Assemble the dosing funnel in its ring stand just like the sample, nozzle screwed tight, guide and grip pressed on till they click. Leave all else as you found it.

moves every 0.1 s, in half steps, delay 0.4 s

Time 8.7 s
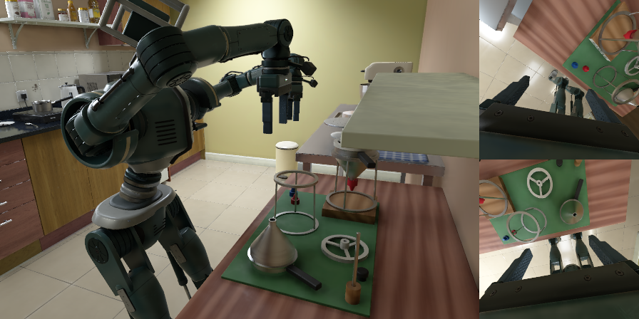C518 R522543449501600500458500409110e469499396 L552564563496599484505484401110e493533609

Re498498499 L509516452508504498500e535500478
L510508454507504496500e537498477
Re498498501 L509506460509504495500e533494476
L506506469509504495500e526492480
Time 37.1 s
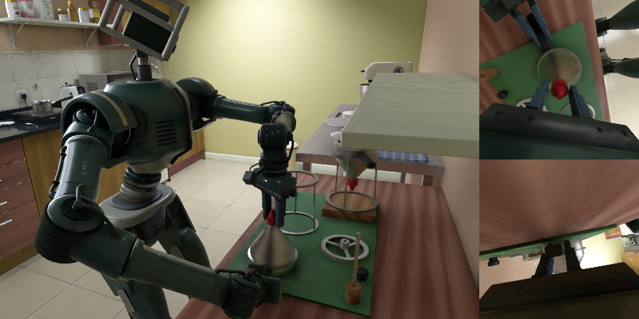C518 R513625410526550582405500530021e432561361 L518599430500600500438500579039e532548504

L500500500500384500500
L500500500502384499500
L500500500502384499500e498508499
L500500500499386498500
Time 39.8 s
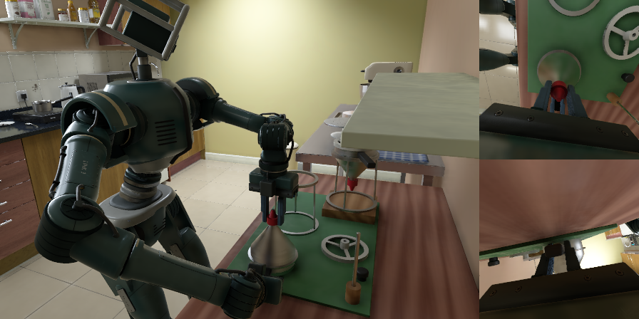C518 R513625410526550582405500531021e432561361 L518600430500600500588500452030e530558504

L500500500500616500500e504484501
L500500500501616502500
L500498500501614502500
L500498500500616500500
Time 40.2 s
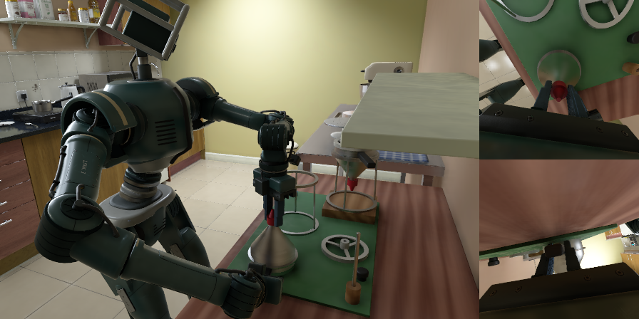C518 R513625410526550582405500531021e432561361 L518600430501600500543499410030e530555504

L500498500500616500500e504482501
L501498502500614500500
L501498502501616502500
L501498502502616499500
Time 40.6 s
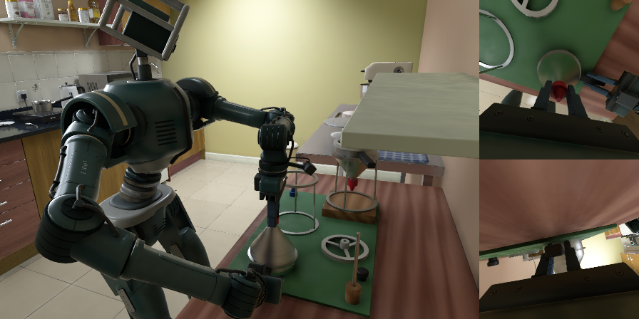C518 R513625410526550583405499530021e432561361 L518600430500600500462500408030e531553504

L501498502502614499500
L501498502502614499500e502484499
L502498501502616499500
L502498501502616499500
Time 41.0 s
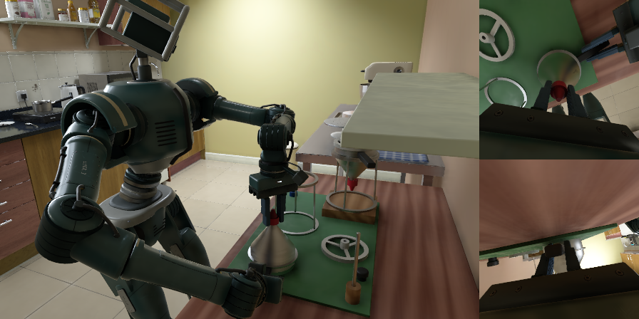C518 R513624410526550582405499530021e432561361 L518600430500600499406500467030e532550504

L502498501502616499500
L501498502502616499500
L501498502502616499500e500490500
L502498501500616500500
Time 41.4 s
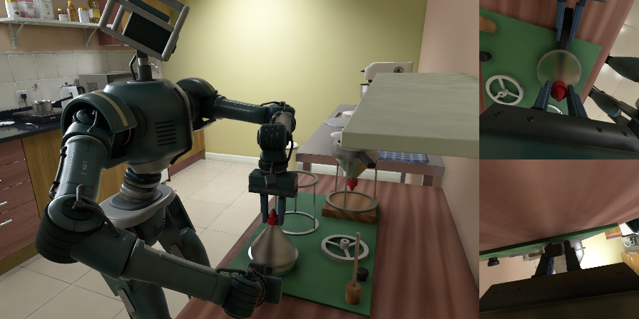C518 R513625410526550582405499531021e432561361 L518600430500600499412501547030e532548504

L502498501500616500500
L502500501500614500500e501488498
L502498501501614498500
L502498501500614500500
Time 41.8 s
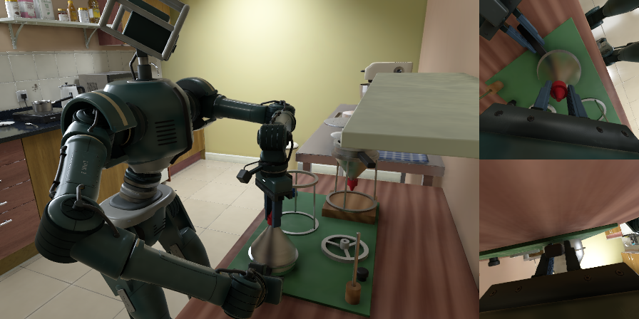C518 R513624410526550583405499531021e432561361 L518600430500600500476500597030e532547504

L502498501500616500500
L502498499500616500500
L502498499499616498500e500492500
L502498499499608498500
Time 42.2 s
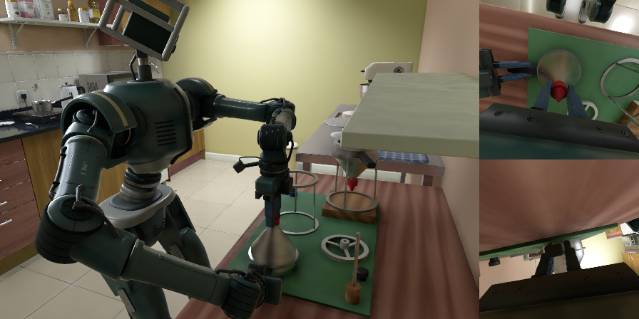C518 R513625410527550583405499531021e432561361 L518600430500600500556500583030e532545504

L500498500499570498500
L500498500500526500500
hold
hold
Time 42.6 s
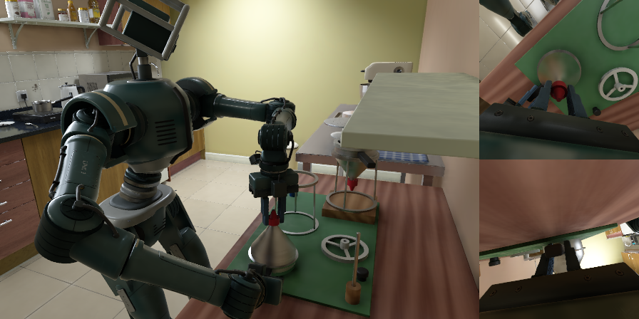C518 R513624410527550583405499531021e432561361 L518600430500600500599500515030e532545504

hold
hold
L502500499499500498510
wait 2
L498502501500492500500
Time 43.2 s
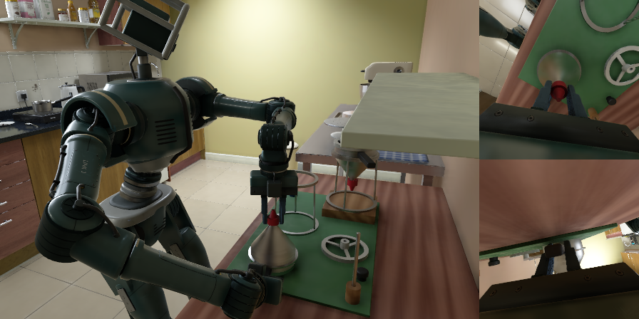C518 R513624410527550583405499531021e432561361 L518600430500600500600500494030e532545504

L498502501500454500500
L500500500500412500500e501502502
L500500500500390500500
L500500500500384500500
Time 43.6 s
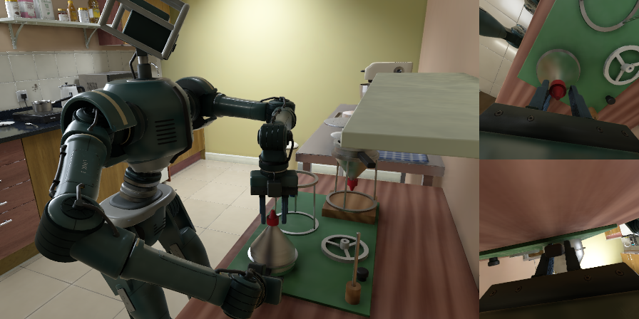C518 R513625410526550582405500531021e432560361 L518600430501600500600499494040e532544504

L500500500500384500500e500502500
L500500500500384500500
L500500500500384500500
L500502500500386500500
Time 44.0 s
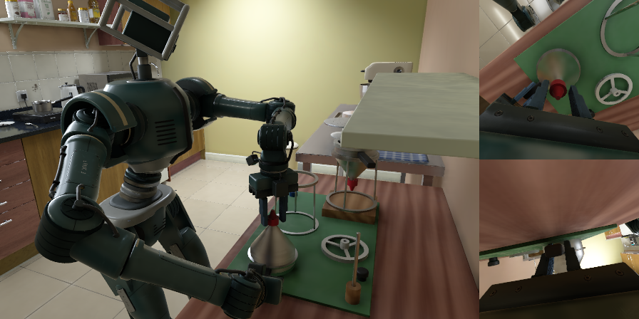C518 R513625410526550582405500530021e432561361 L518600430500600500589500545040e532545504

L500500500500386500500e500502500
L500500500500384500500
L500500500501384498500
L500500500502384499500
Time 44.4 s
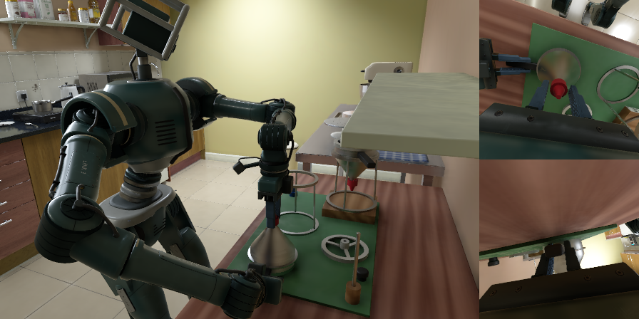C518 R513625410526550582405500530021e432561361 L518600430500600500526500596040e532546504

L500500500500386500500
L500500500500384500500e500502500
L500500500499384498500
L500500500499384498500
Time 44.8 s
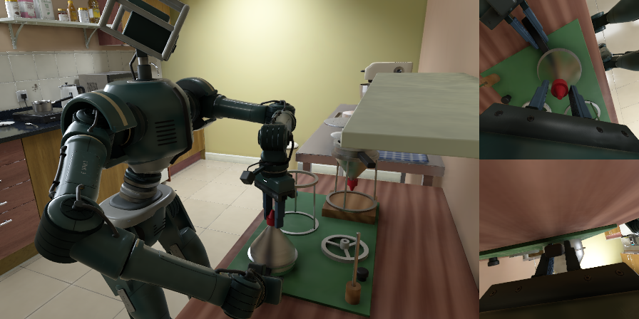C518 R513625410526550582405500530021e432561361 L518600430500600500446500584040e532547504

L498500501500386500500
L501500502500386500500
L500500500500384500500
L500502500500384500500e498508501
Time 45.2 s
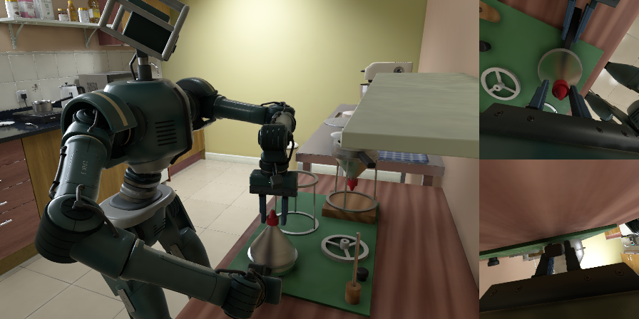C518 R513625410526550583405500530021e432561361 L518600430501600500401501517040e532548504

L500500500500384500500
L500500500500384500500
L498500501500384500500
L500500500499386498500e498510499
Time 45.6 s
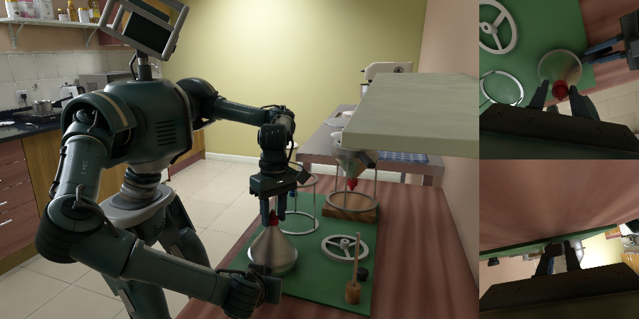C518 R513625410526550582405500530021e432561361 L518600430500600500421500439040e531551504

L500500500499386498500
L500502500500384500500
L498500501500384500500e498510499
L500500500500392500500
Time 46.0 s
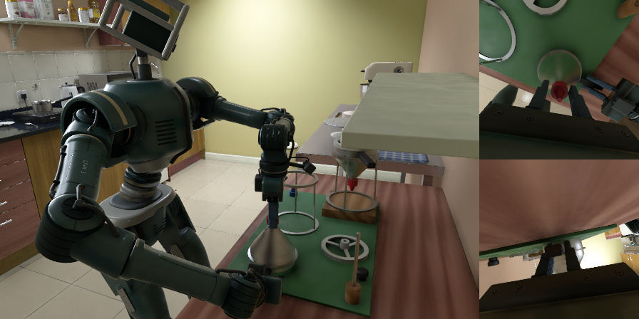C518 R513625410526550582405500530021e432561361 L518600430500600500493500400040e531554504

L500500500500432500500
L500500500500472500500
hold
L500500500500500500487
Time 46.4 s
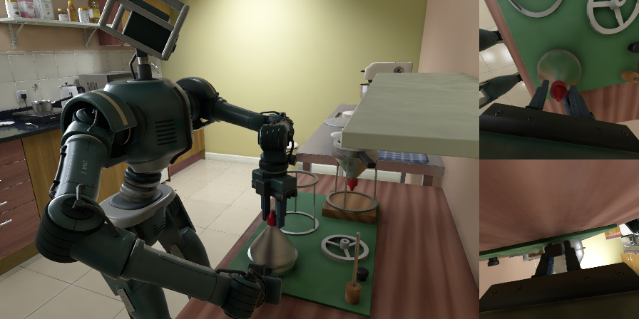C518 R513625410526550582405500530021e432561361 L518600430500600500569500428040e530556504

hold
hold
hold
hold
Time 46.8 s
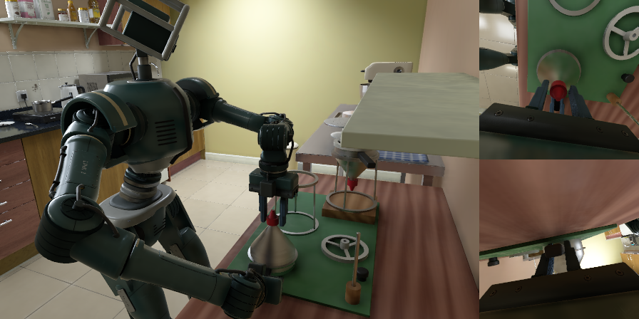C518 R513625410526550582405500530021e432561361 L518600430500600500588500453040e530557504

L502500499500500500495
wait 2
L500500500500546500500
L500500500500594500500
L500500500500614500500e505482503
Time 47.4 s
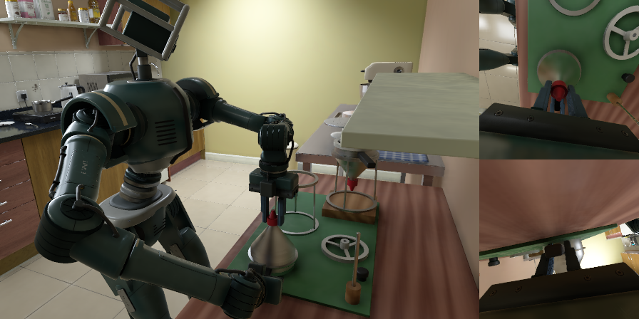C518 R513625410526550582405499531021e432561361 L518600430500600500588500452030e530557504

L500500500500616500500
L500500500500616500500
L500500500500616500500
L500500500501616502500e504482501
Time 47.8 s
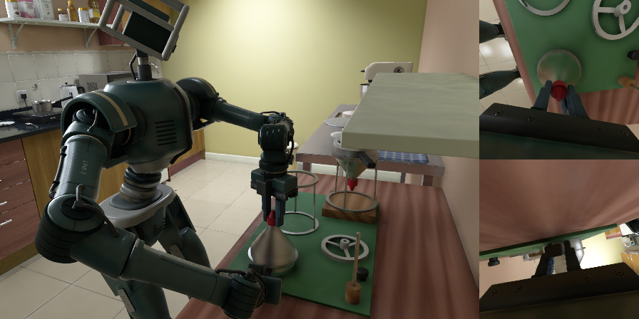C518 R513625410526550582405500531021e432561361 L518600430500600500560500420030e530556504

L501500502501616502500
L501500502500616500500
L501500502500614500500
L501500502502614501500
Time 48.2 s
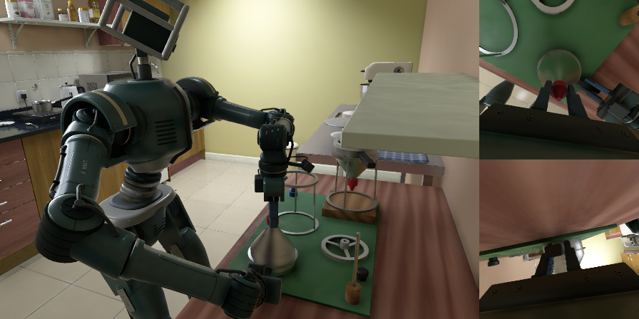C518 R513625410526550582405500531021e432561361 L518600430501600500482500402030e531553504

L501498502502616501500
L501498502500616500500e503488503
L501498502500616500500
L502498501502614499500
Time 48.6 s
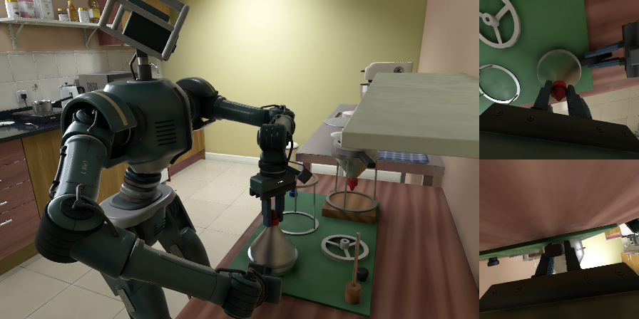C518 R513625410526550582405500530021e432561361 L518600430500600499415500448030e531551504

L502498501502616499500
L502498501502616499500e501484498
L502498501500616500500
L502498501500614500500
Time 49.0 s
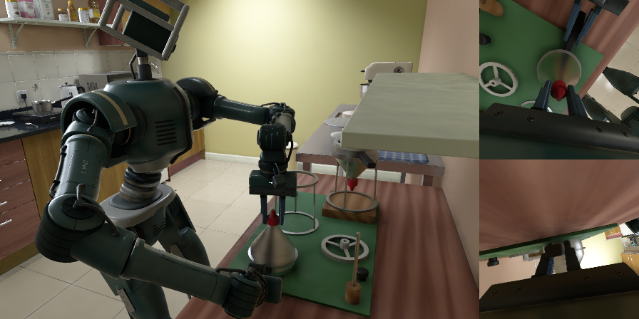C518 R513625410526550582405499531021e432561361 L518600430500600499404500528030e532549504

L502498501500614500500
L502498501502614499500
L502498501502616499500e500490500
L502498501500616500500
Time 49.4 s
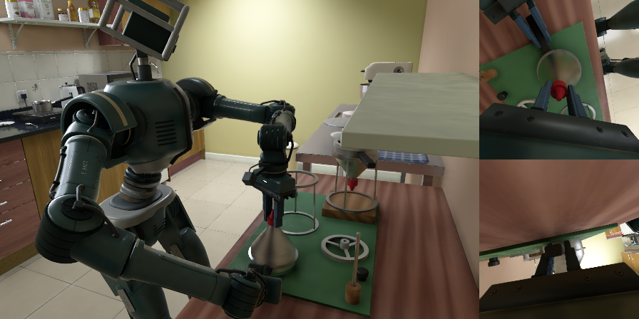C518 R513625410526550582405499531021e432561361 L518600430500600499457501590030e532547504

L502498501500614500500
L501500502499616498500e501488498
L500498500499616498500
L502498499500614500500
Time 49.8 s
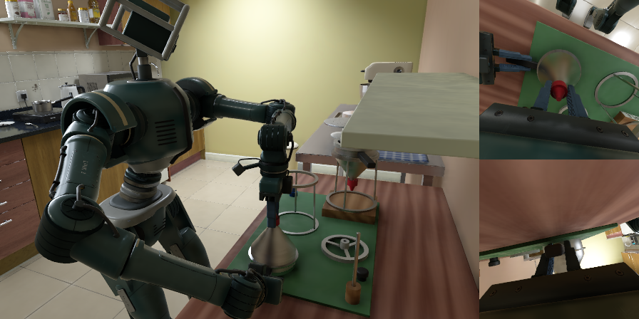C518 R513624410527550583405499531021e432561361 L518600430500600500538500593030e532546504

L502498499500608500500
R500500500500500500500 L498500501500468500500
L496500501
hold
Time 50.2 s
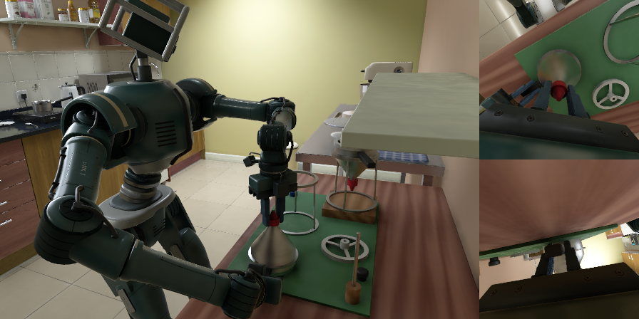C518 R513625410527550582405500531021e432561361 L518600430500600500594500535030e532545504

hold
hold
L500500500500512500492
L500500500500522500500e500494500
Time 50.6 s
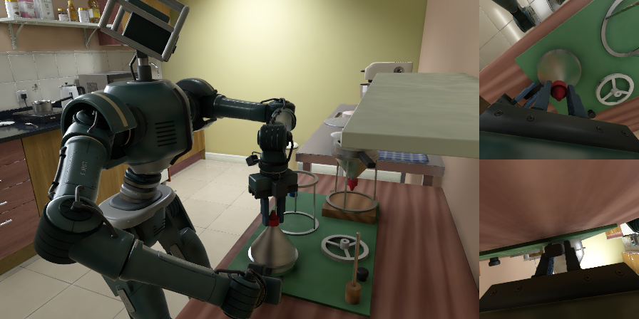C518 R513625410527550582405499531021e432561361 L518600430500600500593500538029e532545504

L500500500500528500500
L500500500500528500500
L498500501500518500500
L498500501500508500500
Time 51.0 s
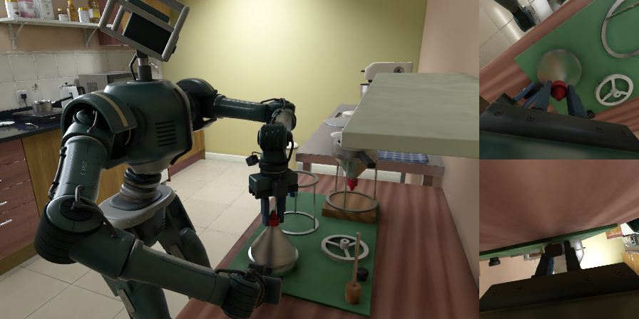C518 R513625410527550582405500531021e432561361 L518600430500600500594500534029e532546504

hold
hold
L500500500500508500500
L500500500500516500500
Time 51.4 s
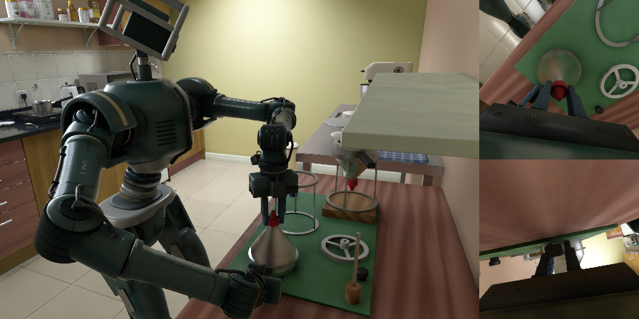C518 R513625410527550582405500531021e432561361 L518600430500600500598500519029e532545504

L500500500500520500500
L500500500500518500500
L500500500500512500500
hold
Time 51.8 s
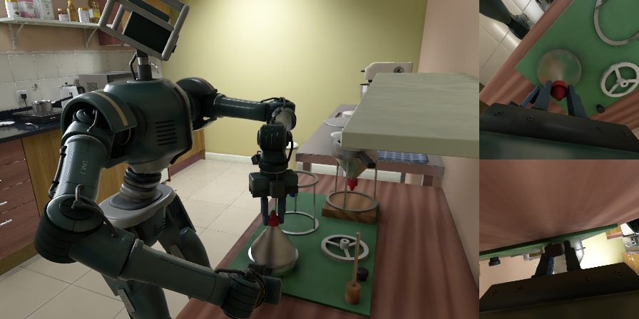C518 R513625410527550582405500531021e432561361 L518600430500600500599500515029e532545504

hold
L498500501500508500500
L498500501500514500500
L498500501500520500500
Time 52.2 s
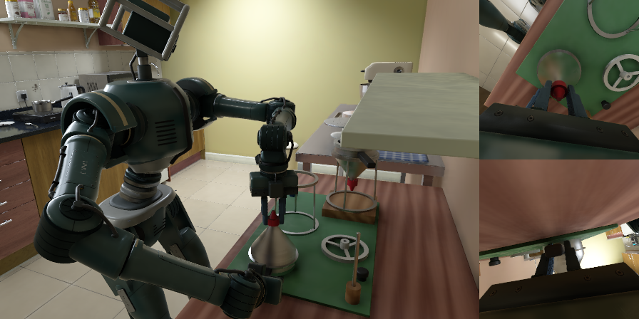C518 R513625410527550582405500531021e432561361 L518600430500600500600500505029e532545504

L498500501501522502500
hold
L498500499500510500500
L496500499
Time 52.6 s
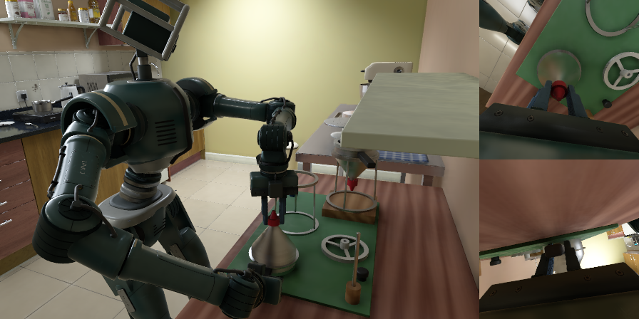C518 R513625410528550582405500532021e431561361 L518600430501600499600499501029e532545504

hold
L496500501500506500523
hold
L500500500
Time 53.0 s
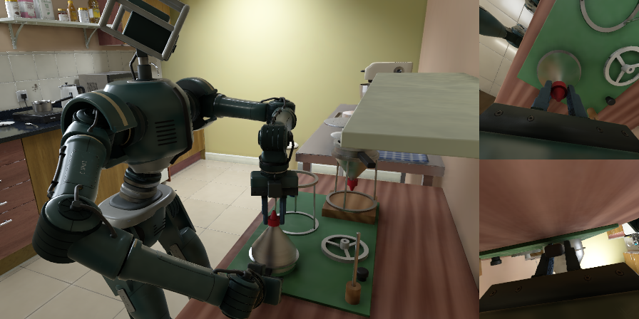C518 R513625410528550582405500533021e431561361 L518600430500600500600500495029e532545504

hold
hold
hold
hold
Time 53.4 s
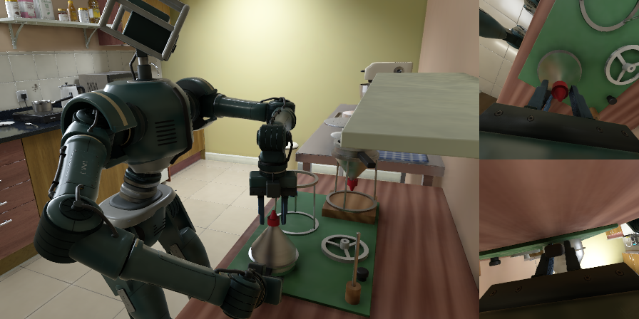C518 R513625410527550582405500531021e432561361 L518600430501600500600499492046e532545504

hold
L500470500
L501440502500498500500
Re499500498 L502422516498486501500e509456518
L505422534496474501500e516458535
Re498504501 L507434546494466502500e519468551
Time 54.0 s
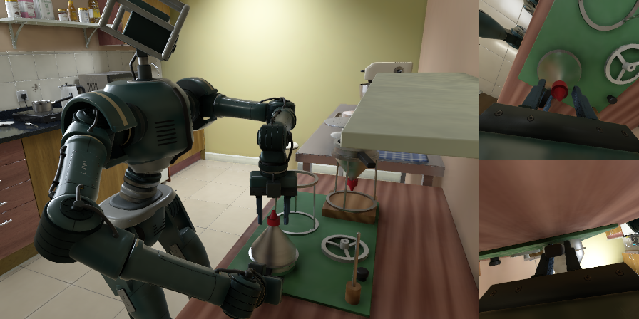C518 R513625410527550582405500531021e432561361 L518600430500600500600499492052e532545504

R501494502 L508448550494462502500
R495472504505504505500 L508458552494460502500
R493442504509508510500 L510454551494460502500
R488434510515514516500 L509456554495460504500
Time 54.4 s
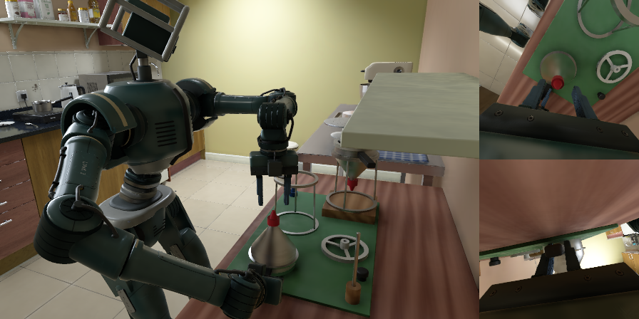C518 R513625410527550582405499532021e432560361 L519586433500600498600500501052e534537508

R485438513521520521500 L509458554495460504500
R484450515524522524500 L508460552495462504500
R484458517524520524500 L508464550495462504500
R485466519524518526500 L508468550495460504500
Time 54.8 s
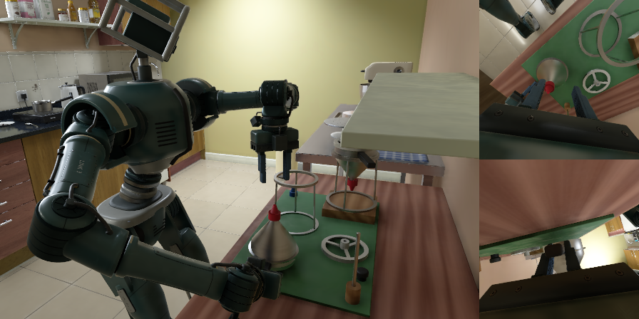C518 R512619410528549583406495534021e429559360 L521576444500600493596502529052e538533520

R487468518524518526500 L508470552495460505500e499486556
R487470518524518526500 L511474553495460505500e497484561
R487472520526518524500 L510478551495462505500
R489472520526516526500 L508482552495462505500
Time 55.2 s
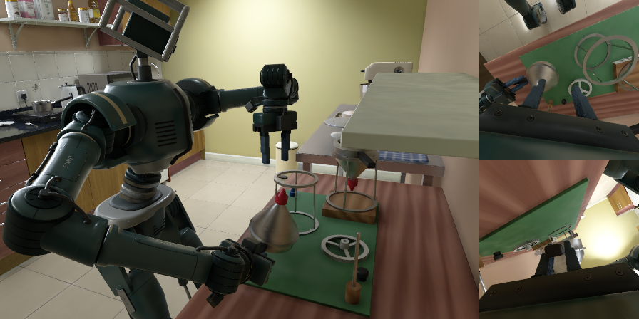C518 R509608413532541585415474545021e422555358 L522567455500599489583506555052e539531532

R489472520526516526500e485490498 L508484552495462505500
R491470519526514526500 L508486552493462506500
R491468519526514526500 L508488552494460508500
R493466519526512526500 L508488552494460508500
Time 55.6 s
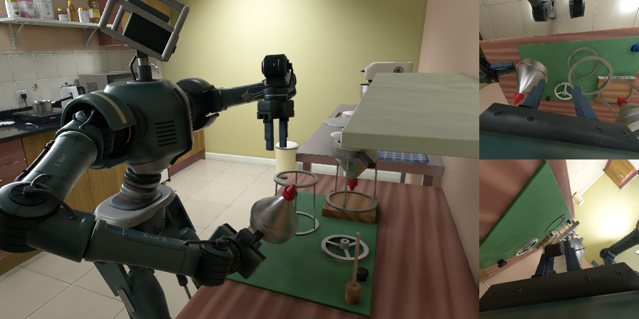C518 R506602417537533587429450549021e418553357 L524562466500599485563511576052e539528545

R493466519528512525500 L510490551494462508500
R495466520528510525500 L510490551494462508500
R496466522528510525500 L508490552494462510500
R498464521528510525500 L508488552496462509500
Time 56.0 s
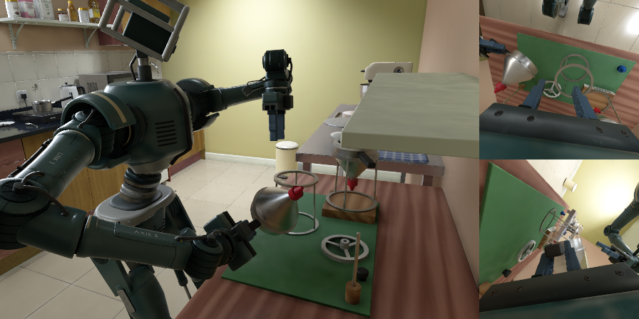C518 R504596421540525588446428545021e414551357 L526558477501598481539518590052e536528558

R500464521528508525500 L508490552496462509500
R502462522528508525500 L508490552494462510500
R502462522530508525500 L508490552493462510500
R504462522530506525500 L508488552494462510500
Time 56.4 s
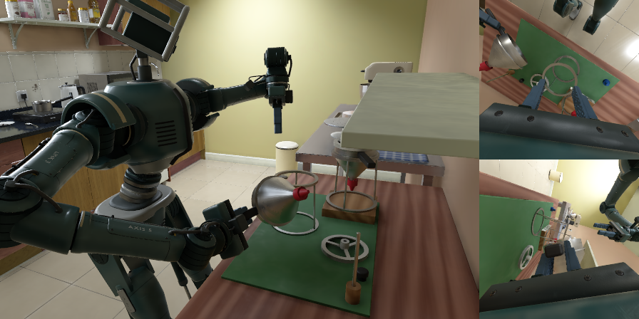C518 R503589426544516589466412533021e412551357 L528556488501597476511524597052e532530571

R504462522530504525500 L508488552495462512500
R507460523530504525500 L510488551495462512500
R509462524530504525500e512496499 L511490553493462512500
R511462524530502525500 L508490552493464512500
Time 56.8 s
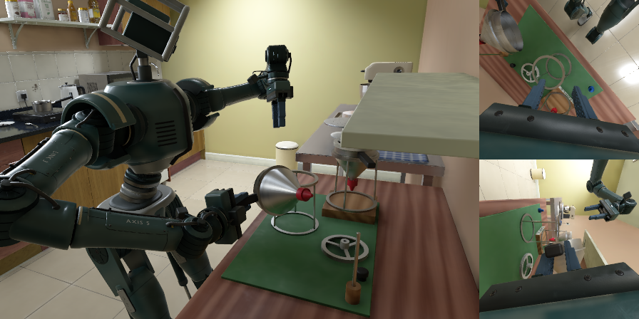C518 R503581430547506588486402515021e411550357 L530554499501596472482528594052e525531583

R513462523530502525500 L508490552493464512500
R513462523530502525500 L508488552496464514500
R513464523530502525500 L508488552496462514500
R515462525532500524500 L508488552494462514500
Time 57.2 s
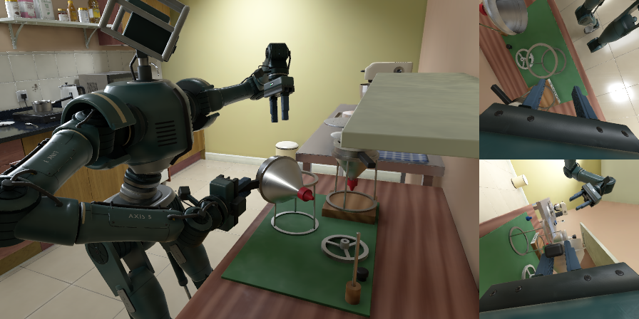C518 R504573435550497587505400493021e412550357 L532552509501595468454529584052e517533593

R517462524532498524500 L508490552494464514500
R520464526531498522500 L508490552494464514500
R520466526531498522500 L510490551494464516500
R520468526533496522500 L508490552494464516500
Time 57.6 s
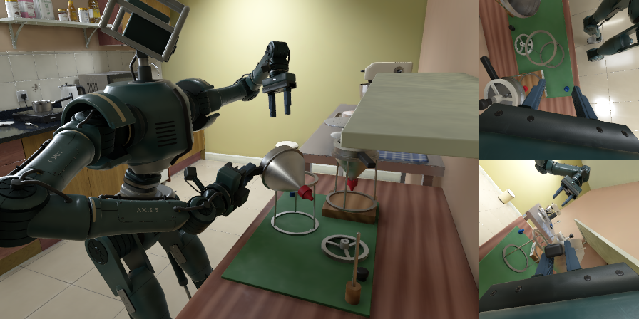C518 R507566440553488584524407472021e415551357 L534549520501593464431526567052e508535600

R522468525533494522500 L508490552494464516500
R524468524533494522500 L508488552494464516500
R524470524531494522500 L508488552494464516500
R523472523533494522500e536516510 L508488552494466516500
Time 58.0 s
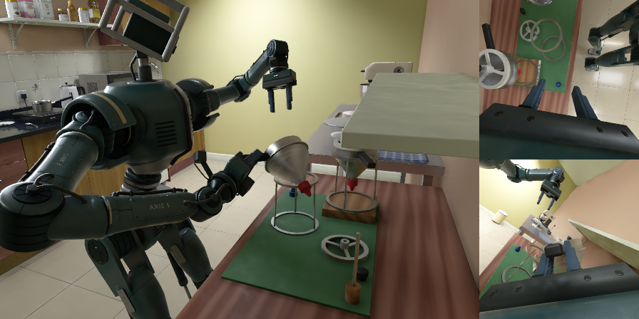C518 R511558445554479581540421453021e421554357 L536547531501592460413521545052e499537606

R525472522533492520500e537520512 L507490548494468516500
R525476522533490520500e538524516 L507492540496472514500e487508506
R525480522533490520500 L507494531497478511500
R525484522533488520500 L503496518
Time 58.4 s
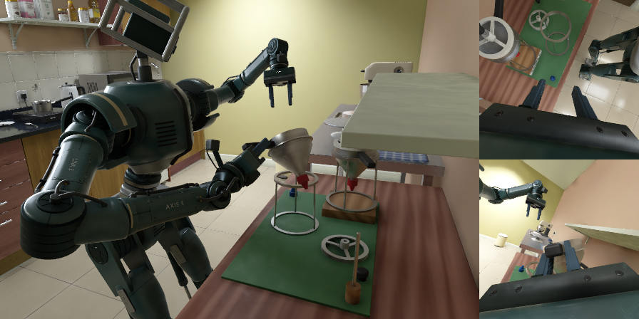C518 R515552451555470578555443439021e428558359 L538544542502590456402511519052e492538609

R527494521532488518500 L500500506499496502500
R527512521532488518500
R527532523530488517500
R520564519522490512500
